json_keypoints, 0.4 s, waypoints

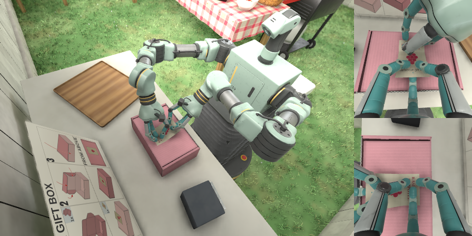R 573 -16 883, 5 50 -87, 85 -48 -22, 13, tips 0 -16 147, 14 8 146, -11 6 145. L 497 -21 898, 69 -9 -72, 31 -86 41, 16, tips 0 14 146, 13 -7 146, -16 -10 146. Base. Camera 781 298 1534, -41 -43 -81, -81 58 10
{"right": {"points": [566.4, -75.1, 986.7, 558.5, -7.6, 886.4, 586.9, -23.5, 879.0], "thumb": [0.0, -15.7, 147.0], "index": [13.8, 8.1, 146.4], "middle": [-10.7, 6.1, 145.3]}, "left": {"points": [414.3, -9.5, 983.7, 502.8, -36.4, 905.2, 491.6, -5.3, 890.3], "thumb": [0.0, 14.5, 146.0], "index": [13.1, -7.4, 146.0], "middle": [-16.2, -9.8, 145.8]}, "base": [0.0, 0.0, 0.000]}

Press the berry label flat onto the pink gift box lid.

{"right": {"points": [566.8, -75.1, 981.9, 553.1, -4.6, 883.0, 592.3, -26.7, 872.7], "index": [14.1, 8.4, 146.6], "middle": [-27.9, 15.2, 151.4]}, "left": {"points": [409.6, -9.2, 984.5, 499.1, -39.2, 907.3, 485.7, -1.9, 889.5], "thumb": [0.0, 16.2, 146.9], "index": [14.9, -8.8, 147.0], "middle": [-22.2, -12.8, 146.8]}, "base": [-0.1, -0.1, -0.001]}
